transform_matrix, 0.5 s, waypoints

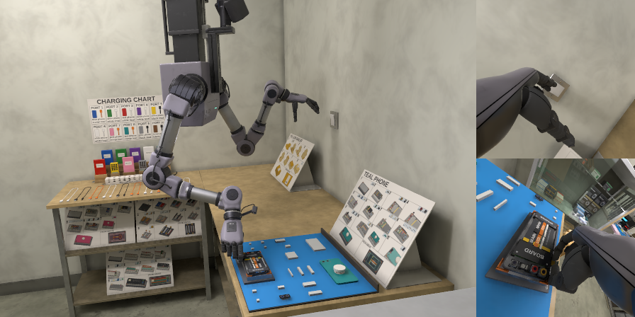R 240 -399 31, 0 0 -100, 15 -99 0, 1, tips 15 34 108, 22 56 110, 5 44 68, -12 41 61, -27 39 55. L 480 345 444, 35 24 -91, -93 1 -35, 96, tips 15 12 123, 26 -105 124, 5 -106 125, -16 -106 122, -40 -102 103. Base. Camera 474 -1578 665, -18 96 -22, 98 17 -5
right matrix: 0.988 0.154 -0.003 0.240 0.154 -0.988 -0.003 -0.399 -0.003 0.002 -1.000 0.031; gripper: 0.001; thumb: 0.015 0.034 0.108; index: 0.022 0.056 0.110; middle: 0.005 0.044 0.068; ring: -0.012 0.041 0.061; little: -0.027 0.039 0.055
left matrix: 0.073 -0.935 0.347 0.480 -0.971 0.013 0.239 0.345 -0.228 -0.354 -0.907 0.444; gripper: 0.096; thumb: 0.015 0.012 0.123; index: 0.026 -0.105 0.124; middle: 0.005 -0.106 0.125; ring: -0.016 -0.106 0.122; little: -0.040 -0.102 0.103
base: 0.000 0.000 0.000

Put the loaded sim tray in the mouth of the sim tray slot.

right matrix: 0.988 0.155 -0.003 0.240 0.155 -0.988 -0.003 -0.398 -0.003 0.002 -1.000 0.031; gripper: 0.009; thumb: 0.015 0.029 0.108; index: 0.022 0.063 0.109; ring: -0.011 0.041 0.061
left matrix: 0.073 -0.935 0.347 0.480 -0.971 0.013 0.240 0.345 -0.228 -0.354 -0.907 0.444
